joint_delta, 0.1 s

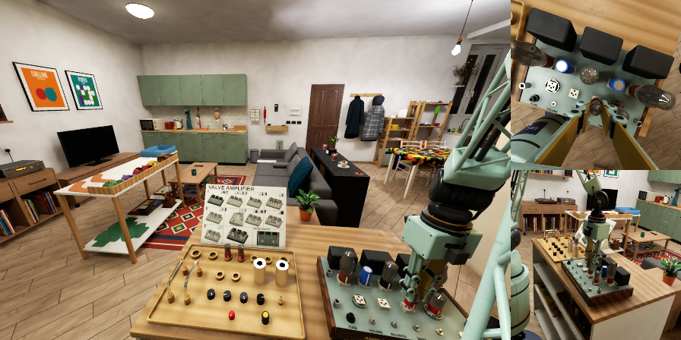R joints 54 12 136 0 33 -39, 301 -380 1020, 0 0 -100, -26 -97 0, 25. Torso joints 75. Base. Head -17 20. Camera 69 183 1545, 90 -27 -34, -29 -96 0

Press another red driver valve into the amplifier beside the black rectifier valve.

R499504504500492501475 B500500500
